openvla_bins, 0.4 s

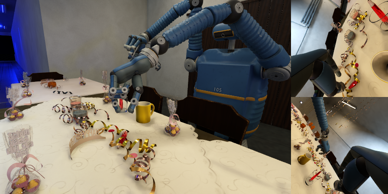R -97 -270 1123, -41 90 -18, -16 -26 -95, 18, tips 26 44 198, 28 106 200, 11 70 120, -19 65 106. L -87 42 670, -3 96 -28, 100 2 -2, 12, tips 26 -48 198, 28 -102 200, 11 -70 120, -18 -65 107. Camera 340, 0 -97 -25

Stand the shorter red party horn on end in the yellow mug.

128 128 128 128 128 128 29 128 128 128 128 128 128 128 128 128 128 128 128 128 144 130 128 126 127 20 128 128 128 128 128 128 128 128 128 128 128 128
